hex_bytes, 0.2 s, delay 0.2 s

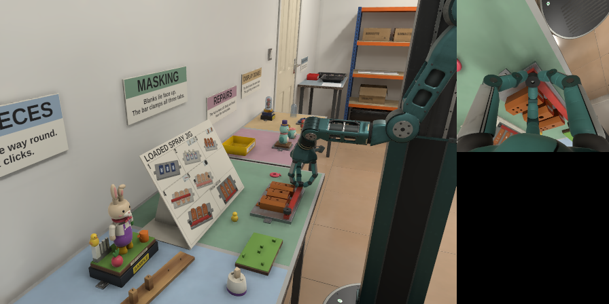R 275 556 1135, -3 100 -2, 4 -2 -100, 21, tips 0 -19 152, 16 9 152, -17 10 151. Base. Camera 601, 0 36 93, 100 0 0

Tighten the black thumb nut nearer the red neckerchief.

7F68098037EA7F2D55F578008008007F37F37F58137FD7EE800800800
